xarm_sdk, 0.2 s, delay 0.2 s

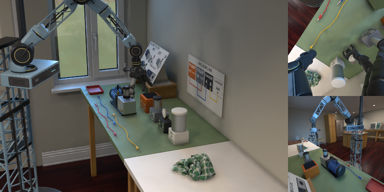R 706 274 296, 5 0 -100, 23 97 1, 108, tips 0 -70 176, 30 121 160, 0 61 178, -30 121 160. Base. Camera 1468 -2114 1218, -27 89 -36, 96 29 0
arm.set_servo_cartesian([705.7, 274.1, 295.8, 179.2, 2.8, 166.8])
arm.set_gripper_position(605)
arm.move_thumb(0.0, -70.4, 176.3)
arm.move_index(30.3, 121.4, 159.9)
arm.move_middle(0.0, 61.3, 177.9)
arm.move_ring(-30.3, 121.4, 160.0)
base.move(0.0, 0.0, 0.0)

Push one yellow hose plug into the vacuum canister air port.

arm.set_servo_cartesian([710.9, 246.0, 261.5, 178.5, 4.4, 159.9])
arm.set_gripper_position(437)
arm.move_thumb(0.0, -57.0, 176.0)
arm.move_index(30.3, 123.9, 157.6)
arm.move_middle(0.0, 42.5, 172.9)
arm.move_ring(-30.3, 123.9, 157.6)
